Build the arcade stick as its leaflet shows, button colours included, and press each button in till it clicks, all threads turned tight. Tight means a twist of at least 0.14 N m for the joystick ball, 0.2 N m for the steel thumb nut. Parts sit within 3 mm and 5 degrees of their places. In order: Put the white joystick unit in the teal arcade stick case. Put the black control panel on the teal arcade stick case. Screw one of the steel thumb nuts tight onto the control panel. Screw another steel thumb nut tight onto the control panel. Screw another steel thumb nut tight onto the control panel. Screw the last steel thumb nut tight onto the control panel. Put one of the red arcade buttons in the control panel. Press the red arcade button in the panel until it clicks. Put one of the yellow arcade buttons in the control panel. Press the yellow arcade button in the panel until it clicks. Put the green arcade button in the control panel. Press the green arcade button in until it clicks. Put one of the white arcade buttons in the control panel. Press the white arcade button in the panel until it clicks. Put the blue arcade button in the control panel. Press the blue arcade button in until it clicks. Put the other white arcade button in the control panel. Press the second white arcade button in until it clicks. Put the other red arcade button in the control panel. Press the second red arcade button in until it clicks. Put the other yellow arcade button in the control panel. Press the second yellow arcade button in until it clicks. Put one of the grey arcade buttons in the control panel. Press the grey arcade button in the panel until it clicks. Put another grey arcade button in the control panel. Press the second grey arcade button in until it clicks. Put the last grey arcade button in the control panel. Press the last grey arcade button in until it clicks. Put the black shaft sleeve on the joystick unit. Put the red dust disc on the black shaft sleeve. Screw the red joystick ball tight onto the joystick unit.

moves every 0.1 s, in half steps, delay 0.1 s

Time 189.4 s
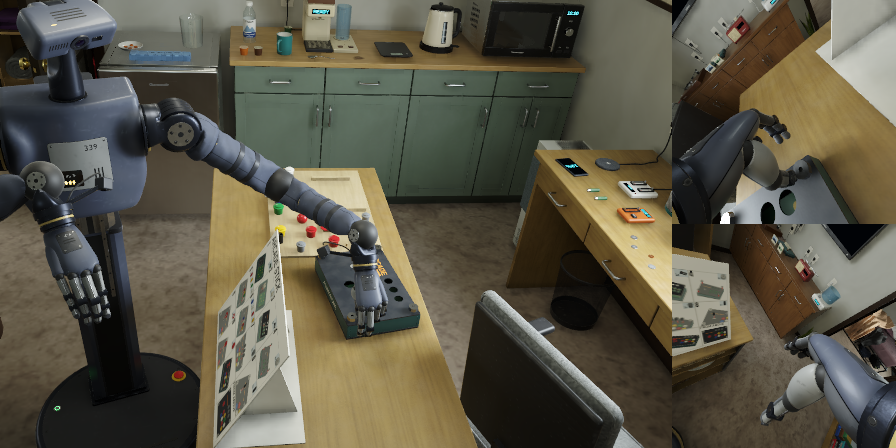C534 R395694469500600500564500423096t515488623i521606624m504606625r487607622l472604602e305669464 L528765537500600500478500598047t509487624i524426625m507425626r490460566l479461560e470716617

L479500489t510491500
L476500499t510495500
L477502511t509500500
L485502519t505503500
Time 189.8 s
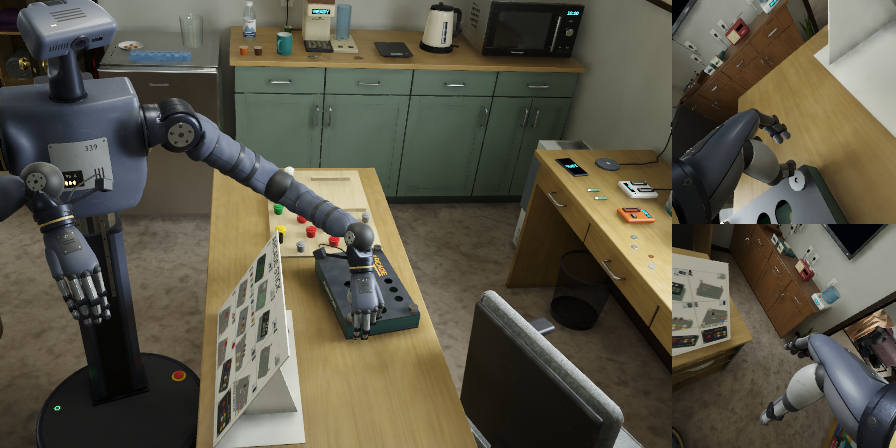C534 R395694469500600500564500423096t515488623i521606624m504606625r487607622l472604602e305669464 L525764534500600500478500598034t516474624i524426625m507425626r490460566l479461560e469717617

L493502520t502505501
L499502520t499508501
L503502522t496511502
L509502523t494513502
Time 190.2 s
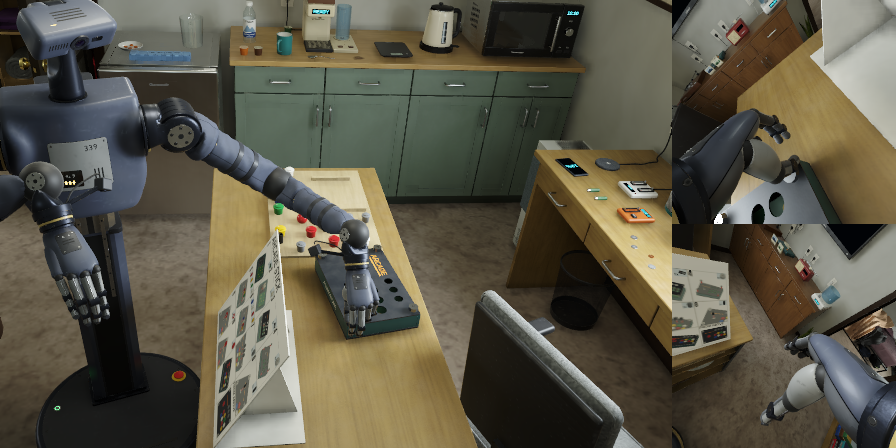C534 R395694469500600500564500423096t515488623i521606624m504606625r487607622l472604602e305669464 L522764537500600500478500598031t523471623i524426625m507425626r490460566l479461560e468717621

L515502519t491515502
L521504511t489515501
L526502504t488511501
R504500500 L522500493t487503499
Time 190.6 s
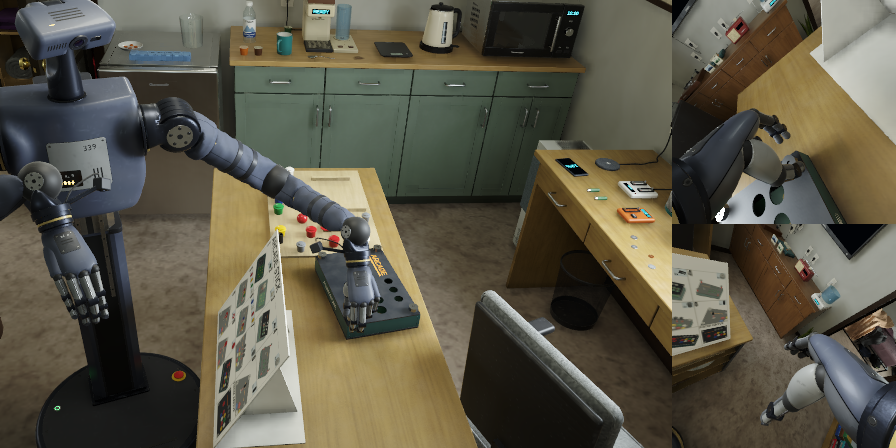C534 R394694469500600500564500423096t515488623i521606624m504606625r487607622l472604602e305669464 L524765540500600500478500597046t523486625i524426625m507425626r490460566l479461560e468717622

L515500485t492497499
L507498480t500493500
R496500500 L501496480t503492500
L495500482t505493500
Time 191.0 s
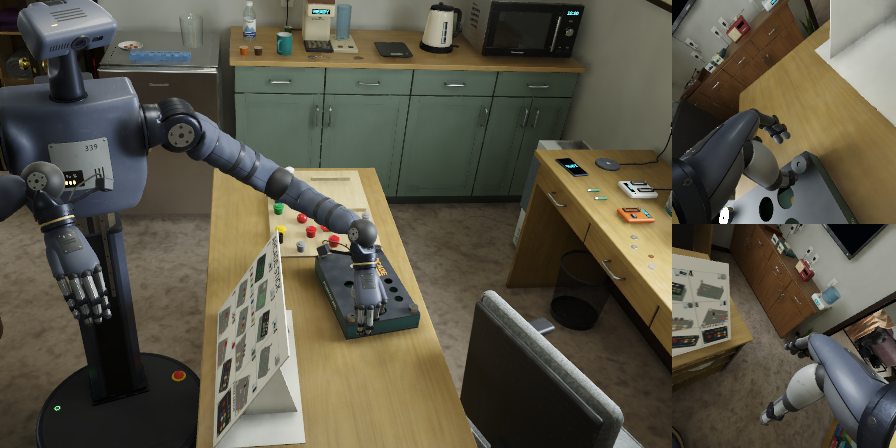C534 R395694469500600500564500423096t515488623i521606624m504606625r487607622l472604602e305669464 L527765538500600500478500598047t510488624i524426625m507425626r490460566l479461560e470716618

L491500481t507491500
L485500485t508491500
L479500491t510492500
L476502501t510496500
